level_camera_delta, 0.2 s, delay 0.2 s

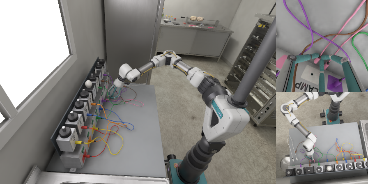R -150 768 891, -38 92 2, -7 -1 -100, 6, tips 0 -17 200, 2 2 200, -7 3 201. Base. Camera 781, 6 61 79, 100 -9 0

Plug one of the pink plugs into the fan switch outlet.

R500502500500500500501t500512496i486491493m520490492
